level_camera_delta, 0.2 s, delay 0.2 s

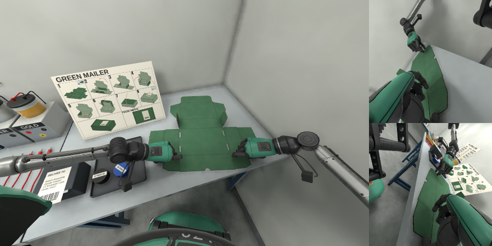R 242 501 246, -19 95 24, -98 -20 0, 37, tips 14 10 112, 15 82 113, 6 43 75, -10 40 66, -21 39 60. L -69 501 234, 17 95 26, -98 19 -7, 36, tips 15 -11 112, 15 -81 112, 6 -43 75, -10 -40 66, -21 -39 60. Base. Head 8 42. Camera 510, -1 75 67, 100 2 0

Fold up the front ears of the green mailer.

R489502496500509501499t501500501i500500500m500500500r500500500l500500500 L502503520500510500499t502500500m500500500r500500500l500500500 B500500500
